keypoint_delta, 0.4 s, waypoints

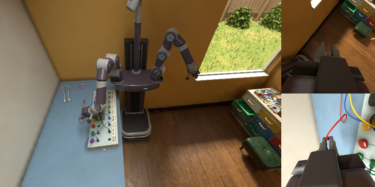R -408 891 617, -75 66 2, 65 73 21, 11. L 542 762 1015, 51 78 36, 59 -1 -81, 25. Base. Camera 1043, 3 70 71, 100 -5 0

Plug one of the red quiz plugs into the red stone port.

R536491513523520450500498466 L500500500500500500500500500 B500500500
